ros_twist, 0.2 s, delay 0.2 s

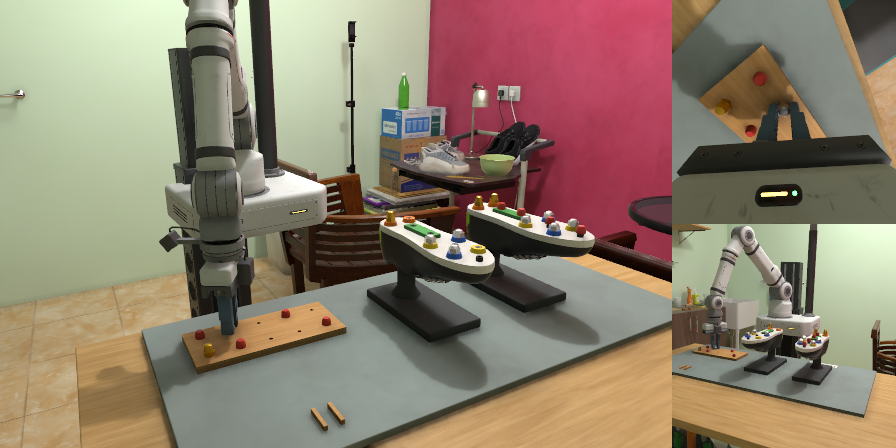R 490 -183 37, -1 0 -100, -83 56 1, 15. Base. Camera 1236 -423 445, -82 49 -30, 52 85 -2

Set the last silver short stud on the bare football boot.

twist: {linear: {x: 0.001, y: 0.000, z: 0.034}, angular: {x: 0.00, y: 0.00, z: 0.00}}
gripper: {position: 0.000}
cmd_vel: {linear: {x: 0.000, y: 0.000}, angular: {z: 0.00}}
